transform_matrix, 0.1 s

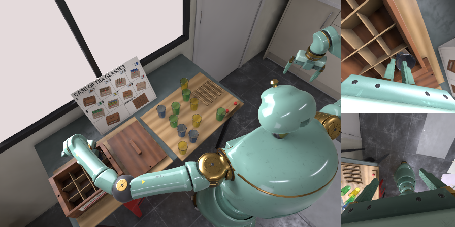R 341 -361 317, 1 0 -100, -74 -67 -1, 110. L 384 700 115, 7 -3 -100, 90 -43 8, 18. Base. Camera -73 417 1066, 50 -14 -85, -35 -94 -5
right matrix: 0.672 -0.740 0.009 0.341 -0.740 -0.672 0.004 -0.361 0.003 -0.009 -1.000 0.317; gripper: 0.110
left matrix: 0.428 0.901 0.069 0.384 0.904 -0.427 -0.031 0.700 0.002 0.076 -0.997 0.115; gripper: 0.018
base: 0.000 0.000 0.000

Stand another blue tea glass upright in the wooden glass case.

right matrix: 0.672 -0.740 0.009 0.341 -0.740 -0.672 0.005 -0.361 0.003 -0.010 -1.000 0.317
left matrix: 0.436 0.898 0.069 0.387 0.900 -0.434 -0.032 0.667 0.002 0.076 -0.997 0.139
